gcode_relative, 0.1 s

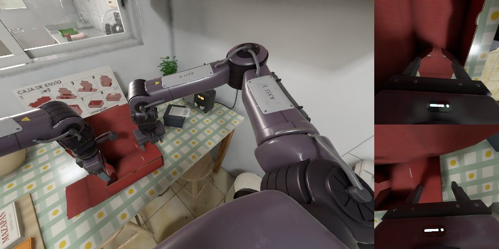R 508 -122 94, 18 0 -98, 0 -100 0, 75. L 510 82 81, 1 1 -100, -100 3 -1, 80. Base. Camera 119 -45 593, 58 -39 -72, -56 -83 0

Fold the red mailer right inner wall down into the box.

T1 G91 G1 X0.1 Y0.2 Z-5.6 A0.1 B-0.9 C0.2 S75.2
T2 G91 G1 X0.0 Y0.0 Z0.0 A0.0 B0.0 C0.0 S79.9
